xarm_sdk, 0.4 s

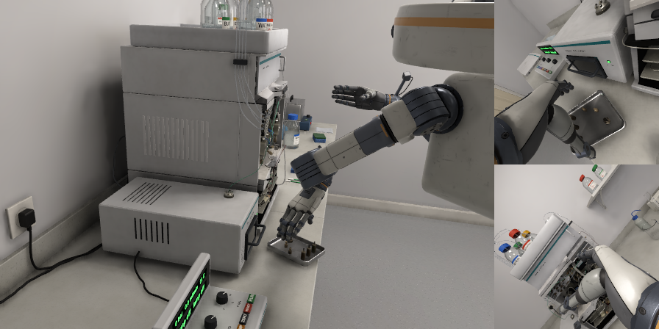R 540 -93 431, -8 99 8, 99 7 10, 96, tips 15 -12 123, 21 106 124, 4 106 125, -13 107 122, -28 104 102. L 373 228 74, 2 4 -100, 24 -97 -3, 96, tips 15 23 117, 21 -117 118, 4 -118 119, -12 -118 115, -28 -115 94. Camera -463 939 661, 80 -50 -34, -52 -85 4
right.set_servo_cartesian([540.2, -93.1, 431.1, 50.0, -82.6, -135.7])
right.set_gripper_position(850)
right.move_thumb(14.9, -12.0, 123.1)
right.move_index(21.1, 105.6, 124.2)
right.move_middle(3.9, 106.3, 125.3)
right.move_ring(-12.6, 106.7, 121.6)
right.move_little(-28.2, 104.3, 102.2)
left.set_servo_cartesian([373.1, 228.2, 73.6, -178.0, -1.5, 14.1])
left.set_gripper_position(850)
left.move_thumb(14.9, 23.4, 117.2)
left.move_index(21.0, -117.2, 117.7)
left.move_middle(3.9, -117.8, 118.7)
left.move_ring(-12.4, -118.1, 114.7)
left.move_little(-28.3, -114.9, 94.3)

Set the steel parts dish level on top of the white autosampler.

right.set_servo_cartesian([540.2, -93.1, 431.0, 49.7, -82.6, -135.4])
left.set_servo_cartesian([372.3, 226.9, 61.1, -178.1, -1.6, 13.8])
left.move_thumb(14.9, 23.7, 117.0)
left.move_index(21.0, -117.4, 117.7)
left.move_middle(3.9, -117.1, 118.2)
left.move_ring(-12.5, -118.7, 114.7)
